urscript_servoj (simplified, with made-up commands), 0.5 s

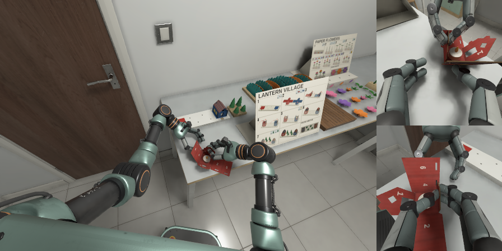R joints 0 -5 108 41 -84 21, 493 -50 58, 34 71 -62, 93 -35 12, 0, tips 0 -5 144, 12 6 146, -12 5 145. L joints 33 -5 58 50 -103 -8, 527 9 38, -25 -78 -57, -95 31 1, 50, tips 0 34 145, 12 -33 146, -12 -33 147. Torso joints 700. Base. Camera 130 10 657, 64 8 -77, 13 -99 0
right: servoj([0.0074, -0.0877, 1.8909, 0.7163, -1.4610, 0.3641])
right: rq_move(255)
right: set_thumb([0.000, -0.005, 0.144])
right: set_index([0.012, 0.006, 0.146])
right: set_middle([-0.012, 0.005, 0.145])
left: servoj([0.5745, -0.0893, 1.0149, 0.8722, -1.8012, -0.1339])
left: rq_move(154)
left: set_thumb([0.000, 0.034, 0.145])
left: set_index([0.012, -0.033, 0.146])
left: set_middle([-0.012, -0.033, 0.147])
set_torso([0.700])
set_base([0.000, 0.000, 0.0000])

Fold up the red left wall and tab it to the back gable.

right: servoj([0.0099, -0.0867, 1.8880, 0.7168, -1.4606, 0.3642])
right: set_thumb([0.000, 0.007, 0.137])
right: set_index([0.012, -0.008, 0.140])
right: set_middle([-0.012, -0.003, 0.142])
left: servoj([0.5378, -0.0906, 1.0712, 0.8764, -1.7935, -0.1033])
left: rq_move(153)
left: set_thumb([0.000, 0.034, 0.146])
left: set_index([0.012, -0.032, 0.146])
left: set_middle([-0.012, -0.032, 0.147])
set_base([0.000, 0.000, 0.0005])
